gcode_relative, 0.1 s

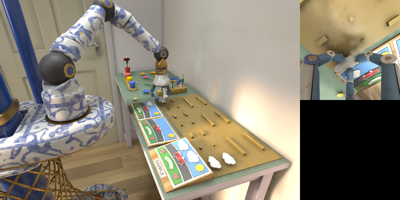R 498 175 26, -2 -11 -99, -90 -44 7, 32, tips 0 -24 133, 21 12 132, -21 12 132. Base. Camera 191 -660 470, 25 86 -44, 96 -29 -3

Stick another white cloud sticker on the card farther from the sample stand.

G91 G1 X-10.6 Y-7.6 Z0.9 A0.3 B0.5 C-0.1 S32.0
